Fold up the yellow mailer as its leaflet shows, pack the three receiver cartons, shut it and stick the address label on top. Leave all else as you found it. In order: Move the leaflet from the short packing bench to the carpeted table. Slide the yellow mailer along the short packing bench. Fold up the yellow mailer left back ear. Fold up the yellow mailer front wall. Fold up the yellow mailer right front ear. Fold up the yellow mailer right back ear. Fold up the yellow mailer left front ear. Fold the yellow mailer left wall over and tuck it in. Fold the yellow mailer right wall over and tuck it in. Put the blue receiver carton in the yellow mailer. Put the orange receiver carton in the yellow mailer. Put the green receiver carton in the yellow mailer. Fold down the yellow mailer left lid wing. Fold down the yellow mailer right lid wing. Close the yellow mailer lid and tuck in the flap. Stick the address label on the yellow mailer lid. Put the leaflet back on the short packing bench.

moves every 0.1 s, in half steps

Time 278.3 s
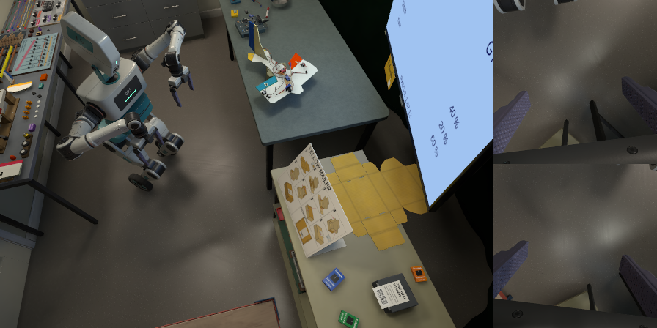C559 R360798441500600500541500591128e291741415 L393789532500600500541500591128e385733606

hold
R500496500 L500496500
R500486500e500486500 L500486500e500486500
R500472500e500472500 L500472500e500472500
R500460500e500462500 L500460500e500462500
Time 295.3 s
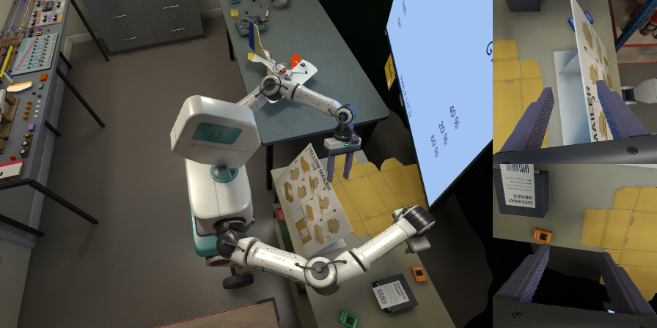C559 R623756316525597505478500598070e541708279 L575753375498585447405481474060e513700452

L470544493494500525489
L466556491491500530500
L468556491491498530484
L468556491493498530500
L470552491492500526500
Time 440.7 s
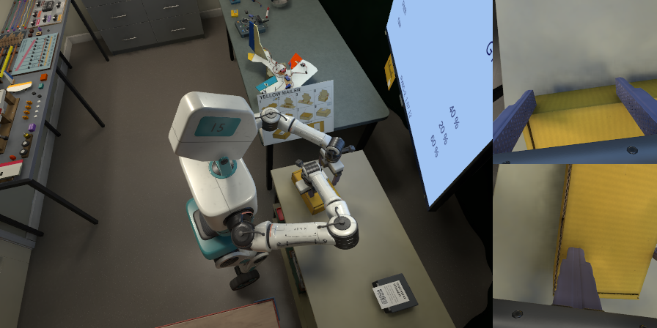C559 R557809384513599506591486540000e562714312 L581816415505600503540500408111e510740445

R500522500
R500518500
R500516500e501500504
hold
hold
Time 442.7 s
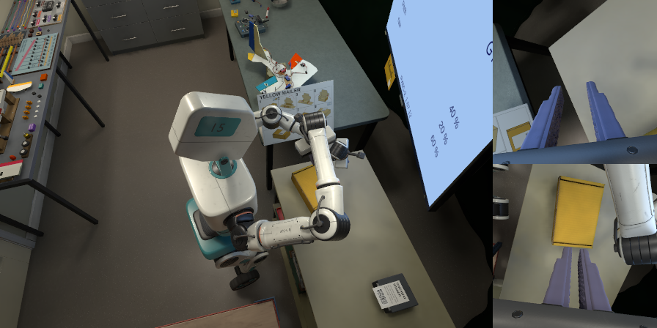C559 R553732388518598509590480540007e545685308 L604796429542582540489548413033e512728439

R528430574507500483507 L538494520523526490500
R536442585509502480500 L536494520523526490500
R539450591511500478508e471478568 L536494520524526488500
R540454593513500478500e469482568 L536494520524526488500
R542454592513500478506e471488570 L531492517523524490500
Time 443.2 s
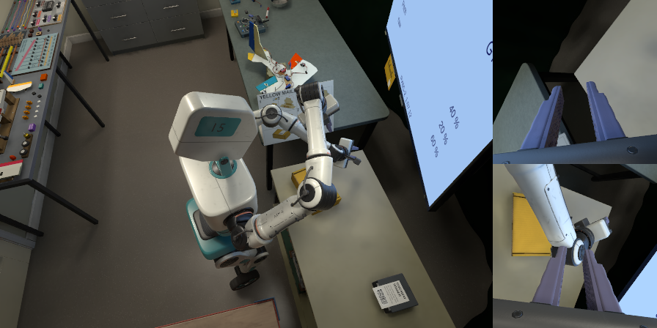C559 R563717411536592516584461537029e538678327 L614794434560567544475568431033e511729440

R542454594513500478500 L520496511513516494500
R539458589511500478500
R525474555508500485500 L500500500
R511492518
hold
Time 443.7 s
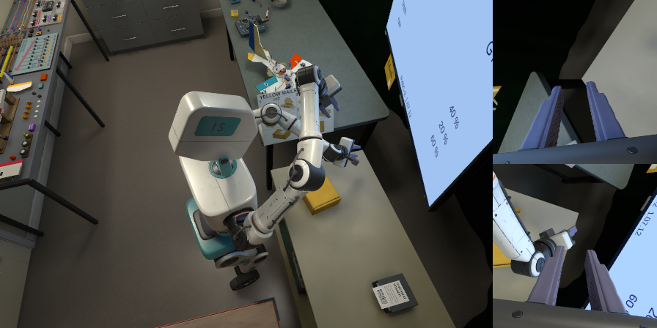C559 R569710426547586521579449534029e532678341 L616793435563564544473571435033e511729442

hold
L500500502
R500500500
B500500498
B500500491
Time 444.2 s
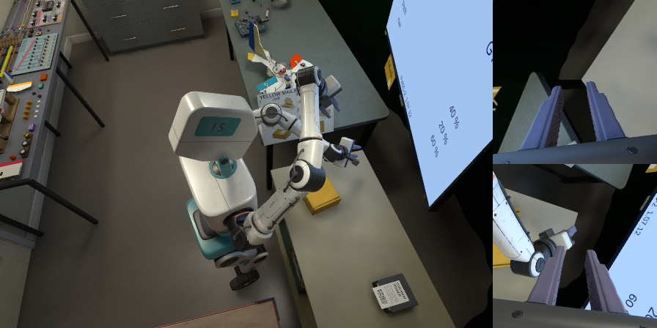C559 R570710425547586522579448533029e532678341 L616793434563564543473571435033e511729442

B500500481
L502500498 B500500470
R502500498 L501500496 B500500461
B500500452
R500500498 L500500498 B500500444
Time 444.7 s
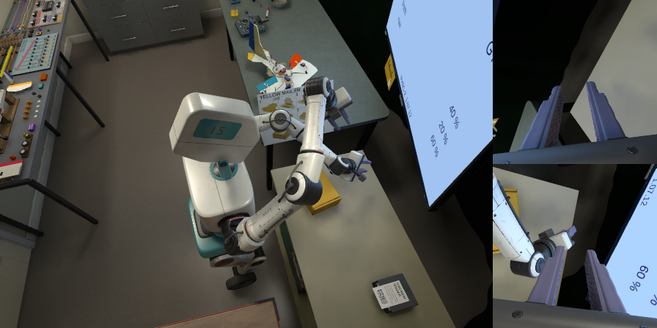C559 R577710408549586515583448522029e529678331 L625793410569564534464571439033e520729433

R500500498 L500500498 B500500438
B500500432
R500500498 L500500498 B500500427
B500500423
B500500421
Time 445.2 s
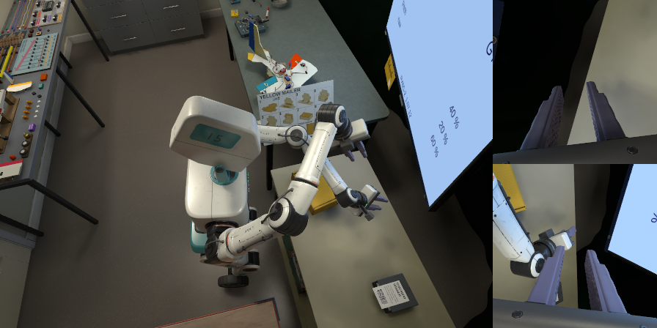C559 R584710371552586501586448499029e517678311 L630794360575564514449571451033e536729412

B500500421
B500500422
B500500423
B500500426
B500500430
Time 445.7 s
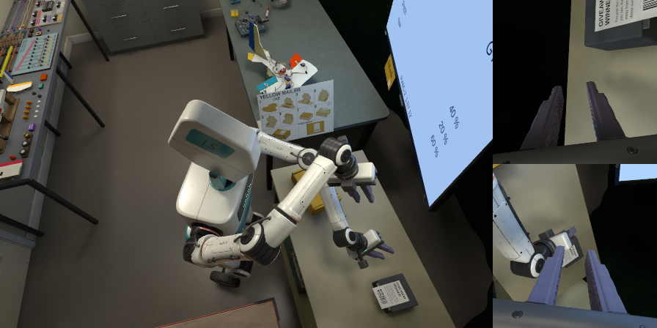C559 R580710332550586486582448474029e499678293 L621794308576564492437571468033e546729385

B500500436
B500500443
B500500450
L502500502 B500500459
R500500502 B500500468
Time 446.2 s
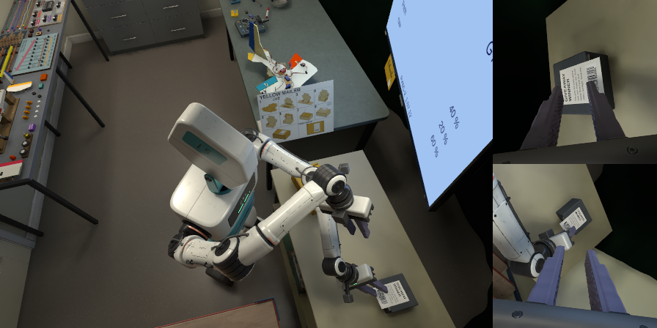C559 R572710307546586477575448459029e483678285 L607794276573564477432571481033e548729364

B500500478
R502500502 L500500502 B500500488
R502500502 L501500504
hold
R500500502
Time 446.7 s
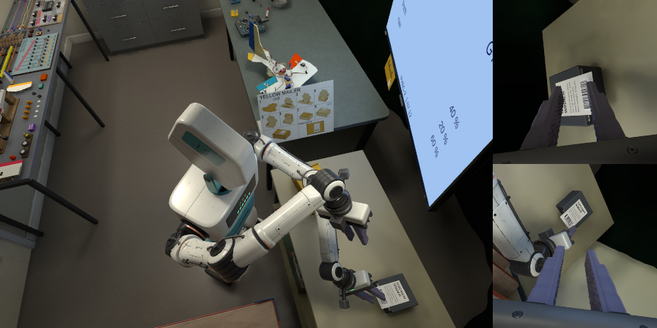C559 R570710304545586475574448456029e480678284 L605794272573564475431571483033e549729361

hold
hold
L505524503500498500500
L511546508
L518554509500498500500
L524550508
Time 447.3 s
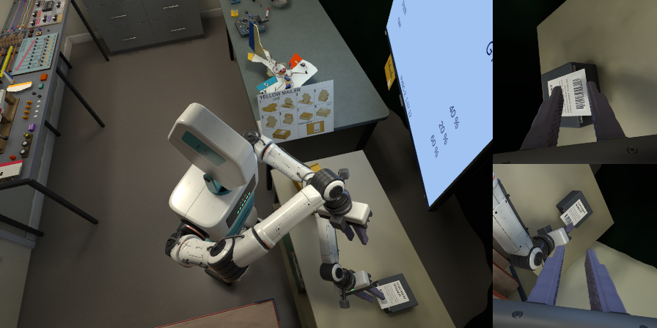C559 R570710304545586475574448456029e480678284 L607801274573564476432571482033e548733360

L530546509
L534534511500500500481
L524504508
L506476501
L500474500
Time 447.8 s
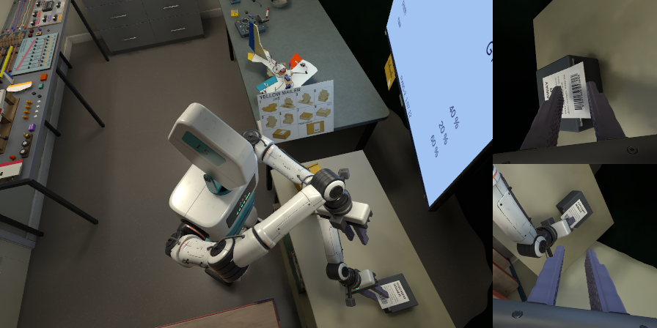C559 R570710304545586475574448456029e480678284 L613806275573564476432571482033e549737361

hold
hold
L500500500500500500486
L500500500
hold
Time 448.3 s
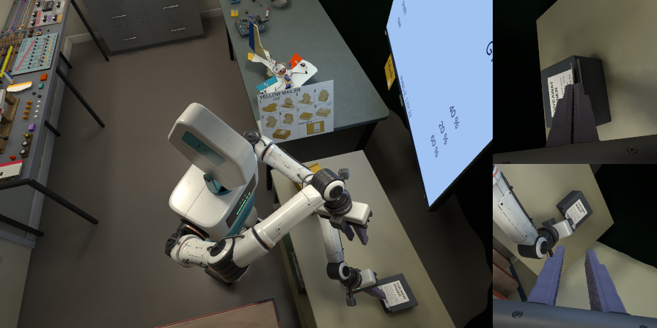C559 R570710304545586475574448456029e480678284 L614804275573564476432571482000e549737361

hold
hold
hold
L500498500
L504478501
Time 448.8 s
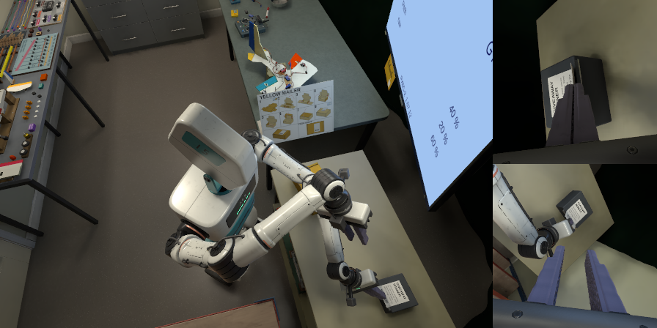C559 R570710304545586475574448456029e480678284 L614804275573564476432571482000e549737361

L513456504
L521444505
L523446506
L521446507
L519446505
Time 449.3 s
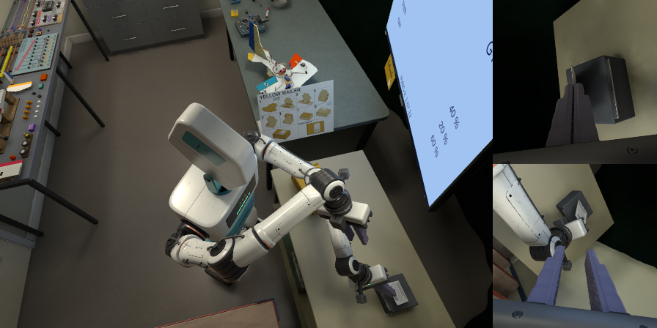C559 R570710304545586475574448456029e480678284 L619790277573564476432571482000e551730363

L515446504
L511448502
L506468501
L502488502
hold
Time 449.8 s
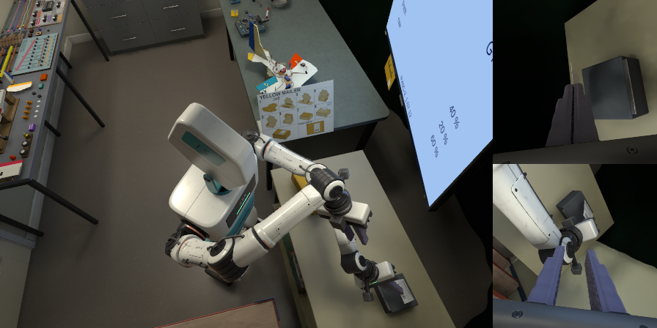C559 R570710304545586475574448456029e480678284 L621781277573564476432571482000e551725365

hold
hold
hold
hold
L498502500
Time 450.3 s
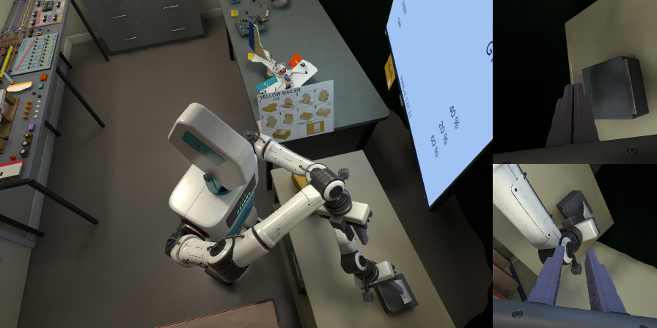C559 R570710304545586475574448456029e480678284 L620781277573564476432571482000e551725365

hold
hold
hold
B500500503
B500500511
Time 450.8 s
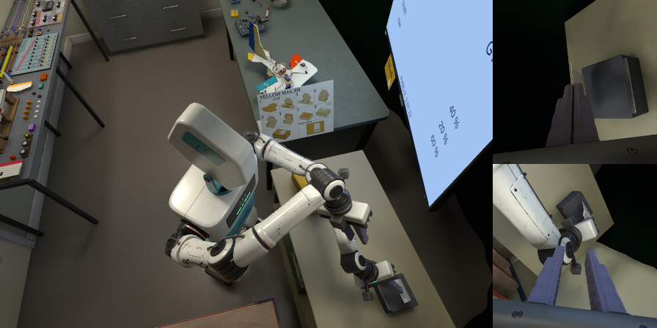C559 R571710305545586476574448457029e480678284 L621781278573564477432571481000e551725365

B500500522
L503500504 B500500533
B500500543
R501500504 B500500553
L500500502 B500500561
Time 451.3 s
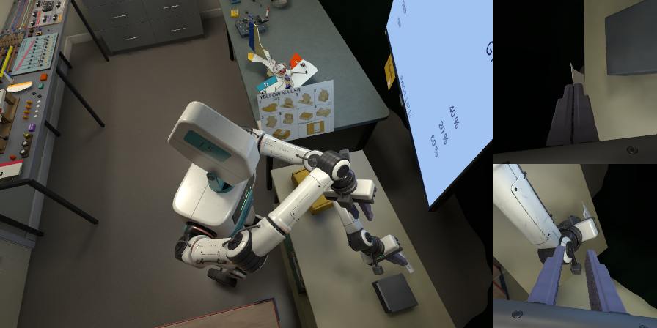C559 R578710325549586483580449469029e491678289 L632781306576564488436571471000e550725379

B500500568
R500500502 L500500502 B500500573
B500500576
L500500502500498500500 B500500577
B500500577
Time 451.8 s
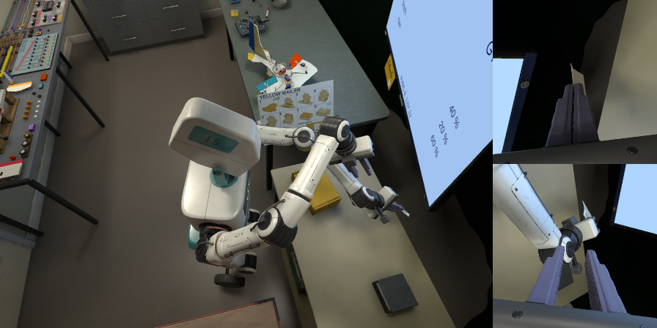C559 R584710363551586497585449493029e510678303 L641781361576564510447571453000e543725407

R500500500 B500500576
B500500572
B500500566
L500500498 B500500560
B500500552
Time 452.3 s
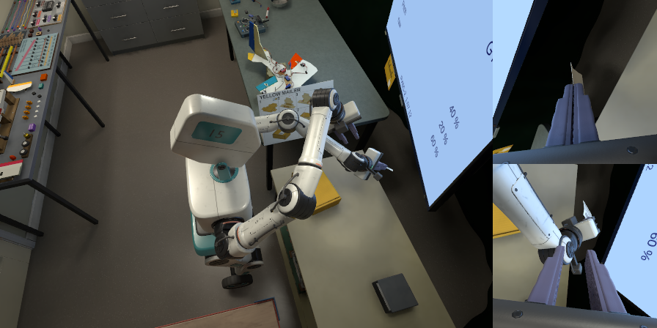C559 R580710397551586510584448515029e524678321 L636781409571564529460571441000e528725429

L500500498 B500500542
R502500498 B500500532
L501500496 B500500521
B500500509
R501500496 L501500496
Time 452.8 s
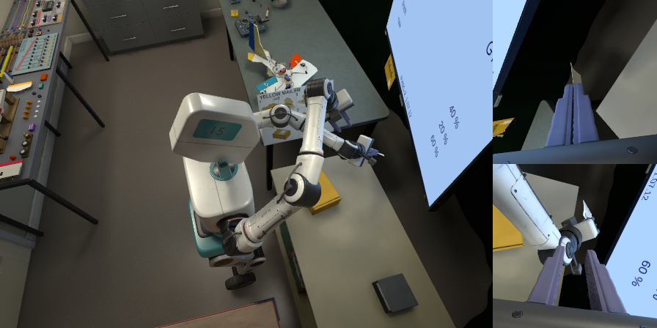C559 R577710408549586515583448522029e528678329 L632781425568564535466571438000e521725437

hold
hold
hold
R512506462500500502500 L469502485500510500500
R525514419 L436504468500520500500
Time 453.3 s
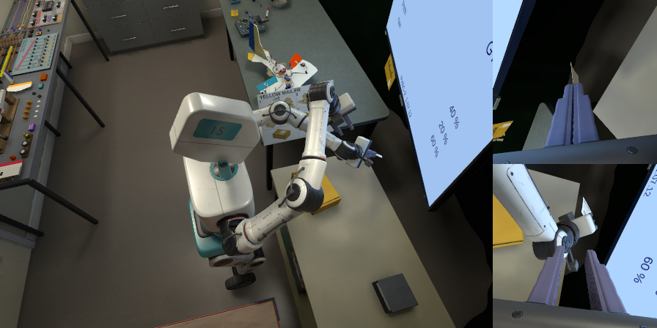C559 R579711402549586515583449522029e529678325 L627781422570564532462571440000e520723439

R529520404501498504500 L421502460500522500500
R526528413501496508500 L418504459500524500500
R527548429502496512500 L417504461500524502500
R527570445503496516500 L416504459500524502500
R524590462503494520500 L416504457500524500500
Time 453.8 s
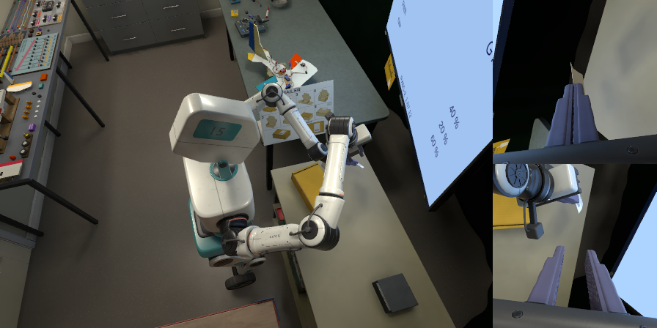C559 R586724382540590519587456524029e537684302 L605782411575564516450571450000e513715457

R520602476506492521500e534550460 L416506459500526500500e474480539
R516608489506492523500e532552472 L416504459500526502500e475480532
R513608496506490523500e534556482 L414504457500524502500e479486530
R507610503506490523500 L416504457500524502500e480490526
R501610506506492523500 L416504457498524502500e482492523
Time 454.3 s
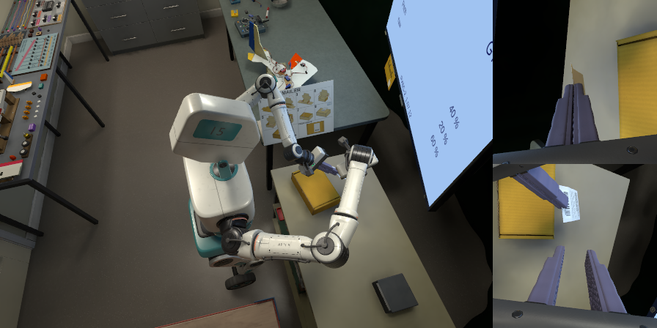C559 R590754380517595527592475530029e546700295 L581783399577564498440571463000e507711466

R489608508506492523500 L414504457498524500500e483494521
R480606511506490523500 L416504459500524500500e486496516
R468604517506490523500 L445504473500518500500e490498512
R461600521506492523500 L480502489e495498507
R455600524506492521500
